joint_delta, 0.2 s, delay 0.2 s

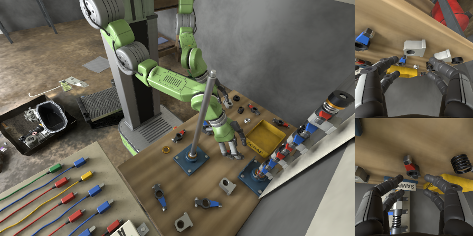R joints -12 0 26 67 26 -60 -89, 639 -48 763, 61 26 -74, -39 92 0, 43, tips 19 -29 147, 18 30 146, -18 29 147, -18 -30 146. L joints -39 -32 46 80 -11 -90 4, 460 80 776, 61 27 -75, -41 91 0, 64, tips 18 40 147, 18 -40 147, -18 -40 147, -18 40 147. Torso joints 692. Base. Camera 694 -448 1285, -46 48 -75, 68 73 5

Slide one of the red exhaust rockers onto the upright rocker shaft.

R501513477478493542477466t500526492i500468490m500467488r500532489 L500500500500500500500501t500500500i500499500m500500500r500499500 B500500500
